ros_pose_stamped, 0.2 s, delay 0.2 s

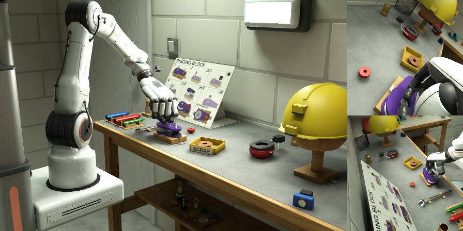R 533 103 62, 1 0 -100, 9 -100 0, 2, tips 25 50 154, 26 82 156, 9 64 89, -15 61 80, -31 60 72. Base. Camera -511 -1127 533, 64 72 -26, 74 -67 -1
pose: {position: {x: 0.5329, y: 0.1031, z: 0.0623}, orientation: {x: -0.999, y: -0.044, z: -0.003, w: 0.001}}
gripper: {position: 0.0020}
thumb: {thumb_x: 0.0248, thumb_y: 0.0497, thumb_z: 0.1540}
index: {index_x: 0.0257, index_y: 0.0820, index_z: 0.1557}
middle: {middle_x: 0.0091, middle_y: 0.0639, middle_z: 0.0885}
ring: {ring_x: -0.0147, ring_y: 0.0610, ring_z: 0.0796}
little: {little_x: -0.0314, little_y: 0.0597, little_z: 0.0721}
base: {forward: 0.0000, left: 0.0000, turn_left: 0.000}

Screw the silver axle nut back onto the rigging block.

pose: {position: {x: 0.5351, y: 0.1071, z: 0.0605}, orientation: {x: -0.936, y: 0.353, z: 0.001, w: 0.000}}
gripper: {position: 0.0000}
thumb: {thumb_x: 0.0259, thumb_y: 0.0586, thumb_z: 0.1511}
index: {index_x: 0.0277, index_y: 0.0739, index_z: 0.1517}
middle: {middle_x: 0.0092, middle_y: 0.0640, middle_z: 0.0884}
ring: {ring_x: -0.0142, ring_y: 0.0608, ring_z: 0.0790}
little: {little_x: -0.0308, little_y: 0.0597, little_z: 0.0721}
base: {forward: -0.0001, left: -0.0001, turn_left: 0.000}
